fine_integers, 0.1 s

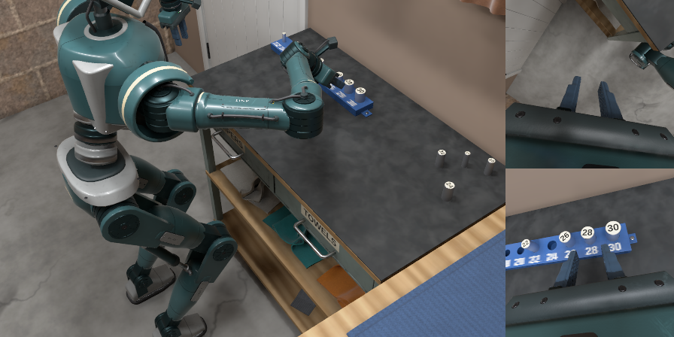R 587 -171 888, 70 5 -71, 6 -100 -1, 38. L 350 335 865, 10 0 -100, -86 -51 -8, 30. Base. Camera -279 -1203 1884, 34 62 -71, 84 -54 -6
58712,-17057,88792,-28769,-743,-11848,3787,34978,33537,86547,-26877,15301,-1327,3000,0,0,0

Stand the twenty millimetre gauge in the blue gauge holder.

58588,-22172,88787,-28976,-27,-12041,3787,34956,33527,86561,-26871,15297,-1319,3000,13,-2,0
